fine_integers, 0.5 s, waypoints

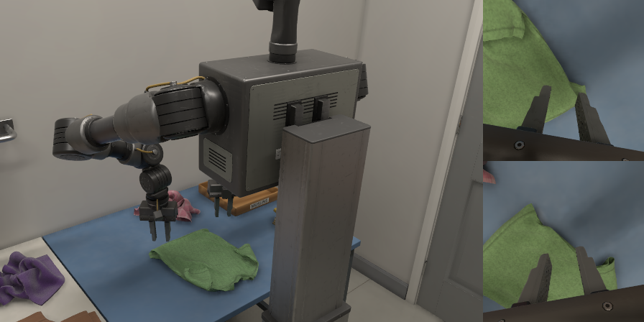R 402 -89 905, 0 5 -100, -39 -92 -5, 32. L 386 158 905, 0 -5 -100, 64 77 -4, 32. Base. Camera -766 727 1755, 72 -55 -41, -59 -81 4
40165,-8940,90532,-30308,6178,176,3222,38608,15825,90487,10576,29371,-750,3243,0,0,0

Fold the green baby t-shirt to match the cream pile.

46917,-7156,86913,-31383,394,-58,3222,44897,16774,86869,3636,31204,-9,3243,6,0,-1
